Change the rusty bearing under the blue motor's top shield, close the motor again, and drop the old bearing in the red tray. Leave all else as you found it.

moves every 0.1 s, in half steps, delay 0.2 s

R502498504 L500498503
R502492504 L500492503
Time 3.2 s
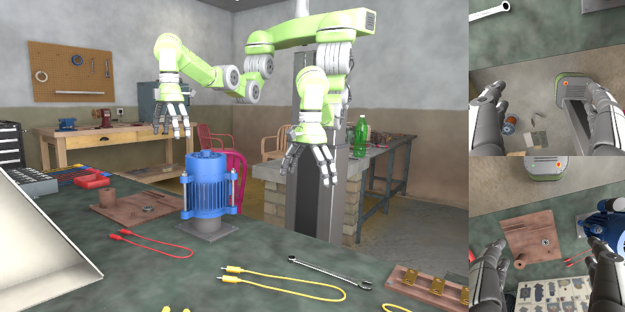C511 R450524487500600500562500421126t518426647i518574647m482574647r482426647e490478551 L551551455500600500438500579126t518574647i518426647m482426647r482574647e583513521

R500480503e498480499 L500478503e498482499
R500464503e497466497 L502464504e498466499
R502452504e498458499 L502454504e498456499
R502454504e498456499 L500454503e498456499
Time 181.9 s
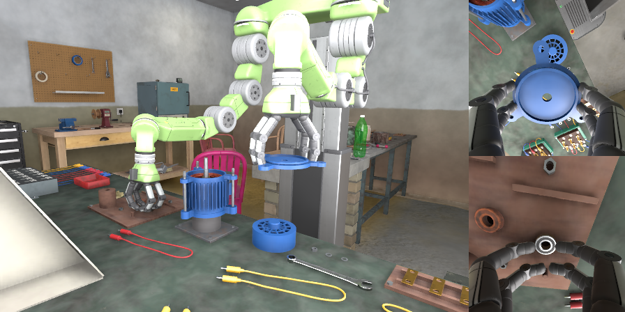C511 R430584473495600493586500449027t518477630i518520630m482509631r482491631e487516533 L526529408500600500596500529097t518557648i518444647m482443647r482558647e569491468

Rt500508499i500493498m500495497r500505497 Li505559487m505560487r505435486
Rt500504500i500499500m500497499r500503499 Li505559487m505560487r505435486
Rt500505499i500496499m500496499r500504499 Li505559487m505560487r505435486
Rt500506497i500492496m500494497r500506497 Li505559487m505560487r505435486
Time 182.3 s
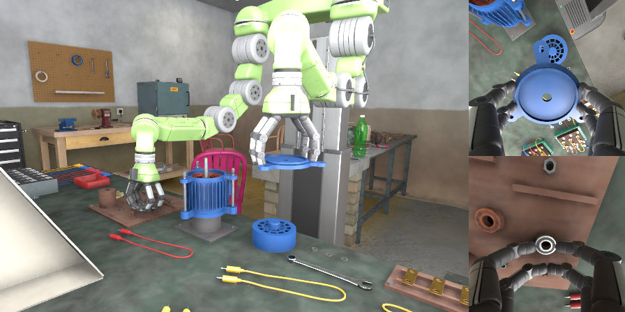C511 R430584473495600493586500449026t518479631i518520631m482507630r482493630e487516533 L526529408500600500596500529097t518557648i518444647m482443647r482558647e569491468

Rt500507497i500489495m500491495r500509495 Li505559487m505560487r505435486
Li505559487m505560487r505435486
Li505559487m505560487r505435486
Ri500490495 Li505559487m505560487r505435486
Li505559487m505560487r505435486
Li505559487m505560487r505435486
Li505559487m505560487r505435486
Li505559487m505560487r505435486
Li505559487m505560487r505435486
R502498501 Li505559487m505560487r505435486
R502492501 Li505559487m505560487r505435486
R502486501 Li505559487m505560487r505435486
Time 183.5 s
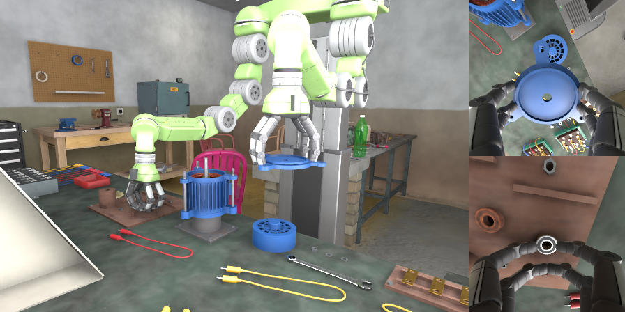C511 R430584473495600493586500449025t518480631i518521631m482506630r482494630e487516533 L526529408500600500596500529097t518557648i518444647m482443647r482558647e569491468

R500468503 Li505559487m505560487r505435486
R500446503 Li505559487m505560487r505435486
R502422501 Li505559487m505560487r505435486
R504406501 Li505559487m505560487r505435486
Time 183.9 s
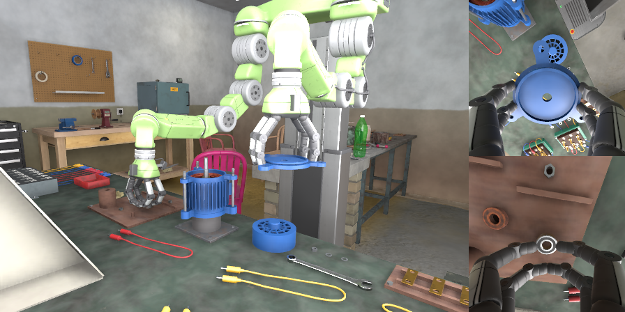C511 R430579473495600492586500449025t518480631i518521631m482506630r482494630e487516533 L526529408500600500596500529097t518557648i518444647m482443647r482558647e569491468

R507398498 Li505559487m505560487r505435486
R510394495 Li505559487m505560487r505435486
R518394492 Li505559487m505560487r505435486
R527396487 Li505559487m505560487r505435486
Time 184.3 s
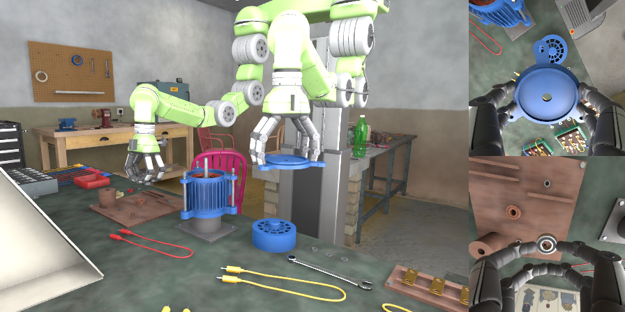C511 R431559472495600492586500449025t518480631i518521631m482506630r482494630e487511533 L526529408500600500596500529097t518557648i518444647m482443647r482558647e569491468

R540402479 Li505559487m505560487r505435486
R552412471 Li505559487m505560487r505435486
R567432463 Li505559487m505560487r505435486
R580456453e524470476 Li505559487m505560487r505435486
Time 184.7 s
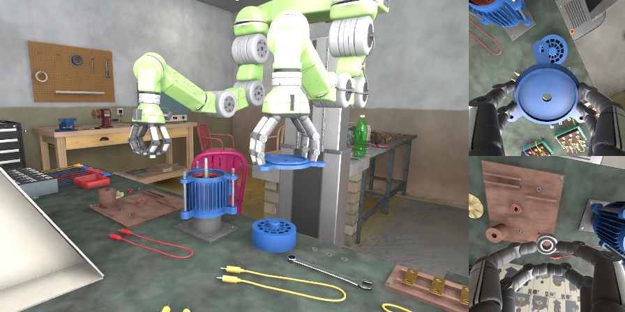C511 R437537468495600492586500449025t518480631i518521631m482506630r482494630e487503530 L526529408500600500596500529097t518557648i518444647m482443647r482558647e569491468

R589476450 Li505559487m505560487r505435486
R590490448 Li505559487m505560487r505435486
R591498447 Li505559487m505560487r505435486
R591498447 Li505559487m505560487r505435486
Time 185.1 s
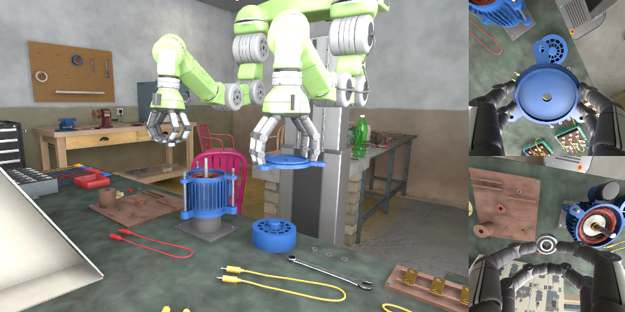C511 R455529458495600493586501449025t518480631i518521631m482506630r482494630e493496525 L526529408500600500596500529097t518557648i518444647m482443647r482558647e569491468

R586504453 Li505559487m505560487r505435486
R575514459 Li505559487m505560487r505435486
R553520472 Li505559487m505560487r505435486
R525516490 Li505559487m505560487r505435486
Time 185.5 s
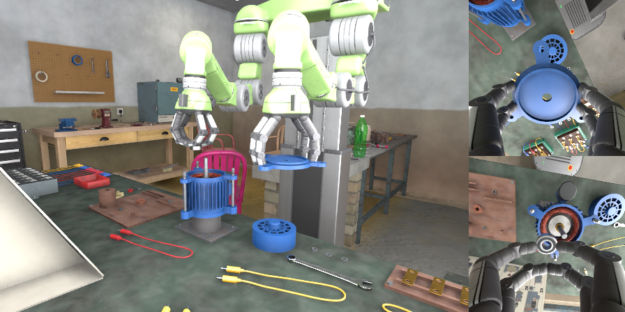C511 R474530446495600493586501449025t518480631i518521631m482506630r482494630e500497519 L526529408500600500596500529097t518557648i518444647m482443647r482558647e569491468

R504508501 Li505559487m505560487r505435486
R499502504 Li505559487m505560487r505435486
Li505559487m505560487r505435486
Li505559487m505560487r505435486
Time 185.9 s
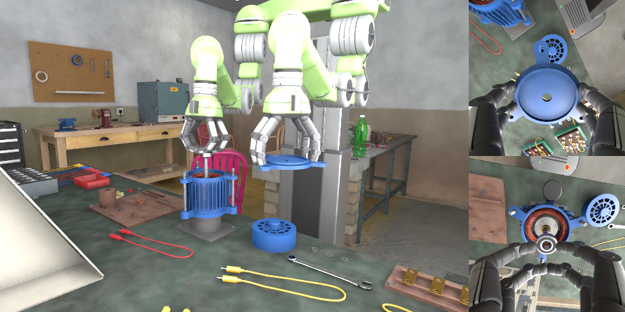C511 R479534443495600493586501449025t518480631i518521631m482506630r482494630e502499517 L526529408500600500596500529097t518557648i518444647m482443647r482558647e569491468

Rt500508496i500490496 Li505559487m505560487r505435486
Li505559487m505560487r505435486
Li505559487m505560487r504435486
Li505559487m505560487r504435486
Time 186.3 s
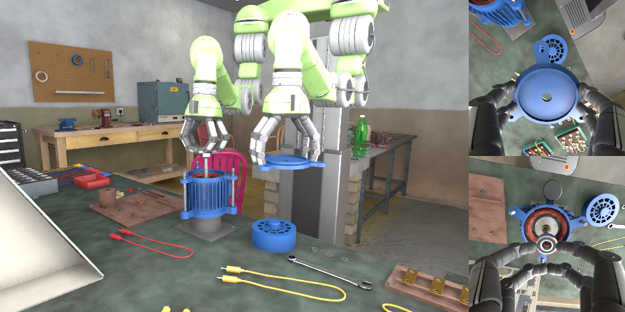C511 R479534443495600493586500449025t518480631i518521631m482506630r482494630e502500517 L526529408500600500596500529097t518557648i518444647m482443647r482558647e569491468

Li505559487m505560487r504435486
Li505559487m505560487r504435486
Li505559487m505560487r504435486
Li505559487m505560487r504435486
Li505559487m505560487r504435486
R500498506 Li505559487m505560487r504435486
Li505559487m504560487r504435486
Li504559487m504560487r504435486
